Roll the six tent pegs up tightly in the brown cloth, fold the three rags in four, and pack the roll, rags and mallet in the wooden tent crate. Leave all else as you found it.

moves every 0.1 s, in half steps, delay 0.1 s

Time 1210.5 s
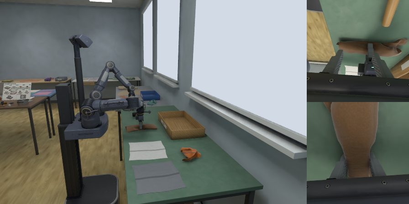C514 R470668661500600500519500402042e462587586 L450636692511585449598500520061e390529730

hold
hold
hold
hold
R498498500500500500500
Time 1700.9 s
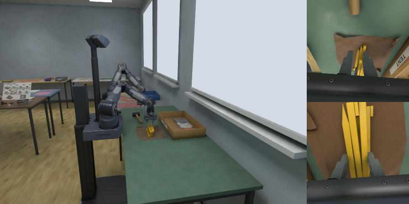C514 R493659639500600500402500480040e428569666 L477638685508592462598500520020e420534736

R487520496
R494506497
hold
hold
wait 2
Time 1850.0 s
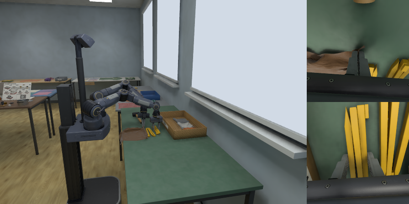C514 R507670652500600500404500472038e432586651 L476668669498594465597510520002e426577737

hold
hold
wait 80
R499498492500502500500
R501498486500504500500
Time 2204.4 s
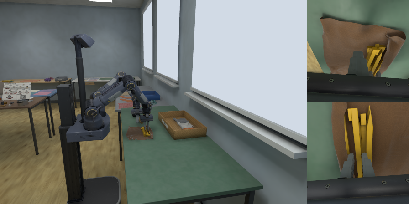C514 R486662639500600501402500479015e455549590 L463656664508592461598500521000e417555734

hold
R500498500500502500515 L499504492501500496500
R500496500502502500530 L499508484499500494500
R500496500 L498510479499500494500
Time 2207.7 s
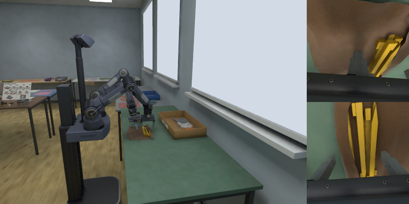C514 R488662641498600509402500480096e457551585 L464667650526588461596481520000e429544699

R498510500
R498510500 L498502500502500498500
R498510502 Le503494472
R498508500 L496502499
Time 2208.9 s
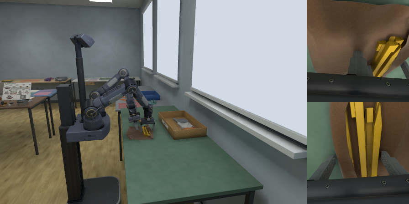C514 R488668641498600510402500480096e459555587 L464668650526588462596480520000e430543694

R498500500500500500500
hold
hold
L498500500
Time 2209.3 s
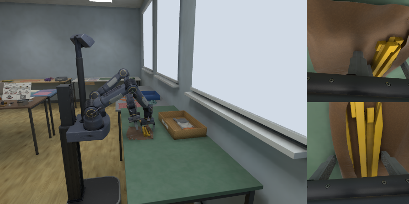C514 R488669641498599510402500480096e459555587 L464669650526588462596480520000e430544694

L498502500
R498498500 L498504500
hold
L496502499
L498498500
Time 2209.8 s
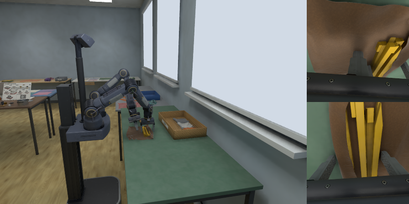C514 R488669641498599510402500480096e459555587 L464669650526588462596480520000e431544694

hold
hold
hold
hold
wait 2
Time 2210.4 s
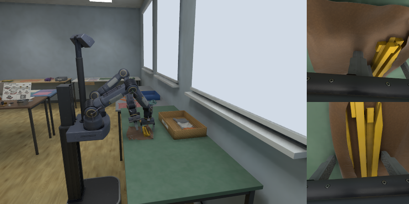C514 R488669641498599510402500480096e459555587 L464669650526588462596480520000e430544694

L496500499
hold
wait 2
R500498500
R504498501
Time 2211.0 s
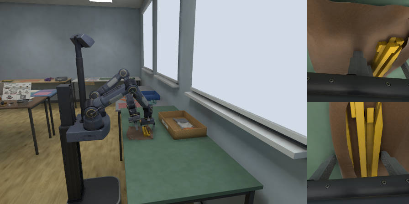C514 R488669641498599510402500480096e459555587 L464669650526588462596480520000e430544694

R506498501
R506498501
R506498501
R504500501
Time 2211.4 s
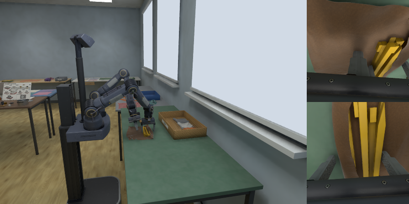C514 R489669641498599510402500480096e459556587 L464669650526588462596480520000e430544694

R504500501
R504500501
R504498501
R504498501
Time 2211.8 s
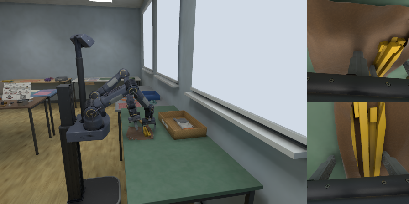C514 R490669641498599510402500480096e460557587 L464669650526588462596480520000e430544694

R504498501
R504500501
R504500501
R504500501
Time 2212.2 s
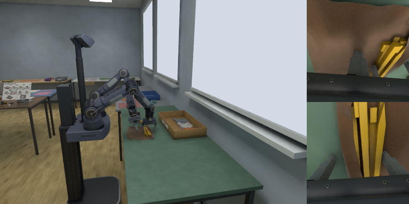C514 R491669641498599510402500480096e460557588 L464669650526588462596480520000e430544694

R504498503
R504498503
R504500501
R504500501
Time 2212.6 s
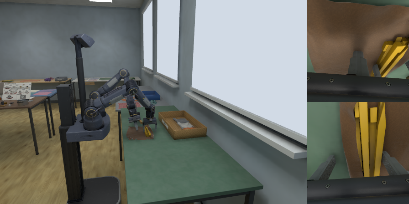C514 R492669642498599510402500480096e461558588 L464669650526588462596480520000e430544694

hold
R502498500
hold
hold
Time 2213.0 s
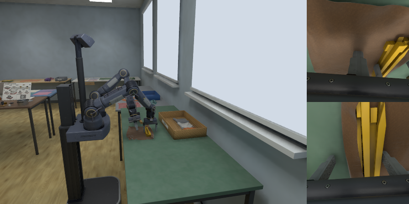C514 R493669642498599510402500480096e461559588 L464669650526588462596480520000e430544694

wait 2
R498496500 L498498500
R492482497 L497486504498498500500
R489468494 L494476509500498500510
R489460494 L493474515507498497507
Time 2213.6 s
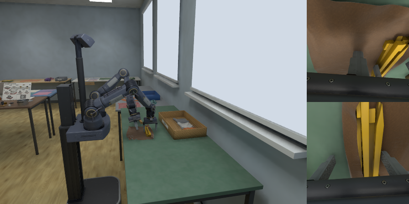C514 R493667642498599510402500480096e460558587 L464667650527588461596480521000e430543695

R493456493500500498494 L496474522514496492509
R493464482499500494500 L498474520518496491500
R491474472498500487486 L500474522520496491503
R490484466497502481500 L500480524518496491500
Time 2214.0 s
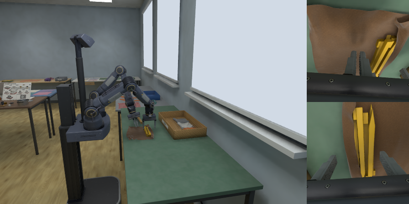C514 R492659639501600510402503480084e457551585 L463662655532590471594473520013e424536687

R488488463498502477491 L502484523518494489504
R489488461498500475500 L502490521518494489500
R489488459498500475491 L505492519519494487505
R489490459498502477500 L507494520517494487500
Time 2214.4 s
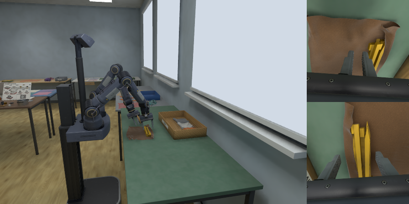C514 R490657631518598508404519480066e449541584 L464659660539591484591464520022e418531669

R489490461498502477491 L507492520517494487503
R490494464500500476500 L505494519515494486500
R492500468500500476500e447470588 L505496517515496486500
R492500478501500484500e456484585 L504498513510496490500e490518453
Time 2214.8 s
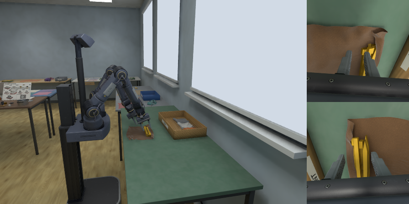C514 R488655623535593508409536481055e440533590 L466658663548587496586453519025e413534649

R494498491e475494548 Le504500503
R496498497500502498500e496500511 Le511486539
Re502502500 Le515484550
Le513486549
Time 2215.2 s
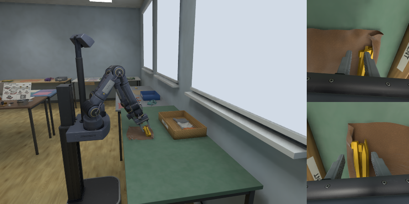C514 R487655621539591509410540481055e434530602 L466658665551586500584450518025e413535647

Le512490547
Le512492547
Le512492547
Le512494545
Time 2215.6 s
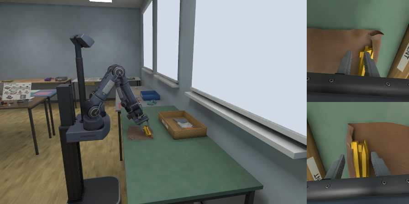C514 R487655621540591508410540481055e434530601 L466658665551586500584450518025e415532657

Le512496545
Le512498547
R488512498500500502491e494508535 L500498500502500498500e510500536
R481522490500500500500e466522610 L500500502503500494500e508504512
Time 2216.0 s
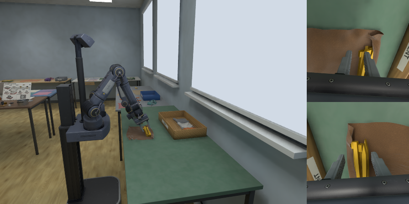C514 R487656621539592509410540482055e434530602 L466658665552586500584449519025e418531666

R496504487502500488500e435536653 L501500506505498493500e508508491
R506492487504500480500e436544639 L503502507505498493500
R505492485503500482500e456546598 L503502505505498493500
R503498486502500488500 L502502502503498494500e509508504
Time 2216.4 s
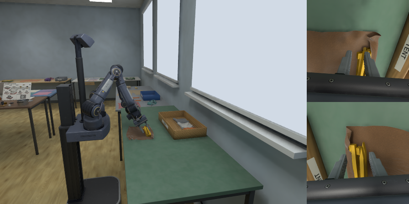C514 R486657618546588510414547482046e424537627 L467658666556583503582445517025e419532667

Le513504531
R498498500 Le513504549
Le514506555
R496500499500500500491 L498500500500500498503e515508554
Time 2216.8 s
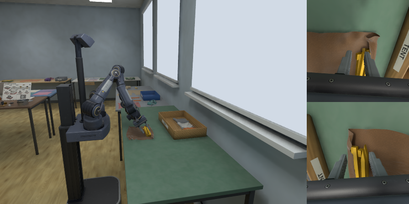C514 R486657617549586511416551482046e421541634 L468658666557582504580443518025e421533671

R494506487502500490500 L504500503505498493500e517514528
R493510474504500478500 L507502507508496487500
R496504479504500480500 L505502507506498489500e518516503
Le512512521
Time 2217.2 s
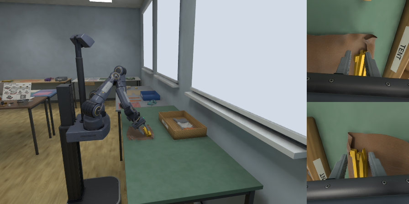C514 R485658614557581512421558483037e419549643 L468659667561578509577438517028e425536677

R500500498500500498491 Le509510530
R496504489501500492500 L504500503503498494500e513514519
R492508476504502480500 L507502507508496487500e522524504
R494506477504500480500 L505502505508496487500e520524500
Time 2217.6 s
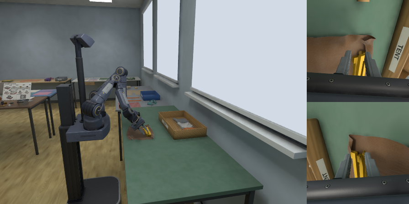C514 R485659612562578513424563484028e418554647 L469659668564576511574435516028e427539682

hold
R499498496
hold
hold
R498500500
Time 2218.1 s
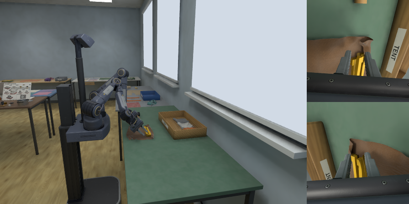C514 R485660610567573514428568485028e419562651 L470660668567573514571431515028e430542682

hold
L500500500
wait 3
L500498500
R502500500500500498500 L504500501
R506502501501500496500 L508502499500500498500
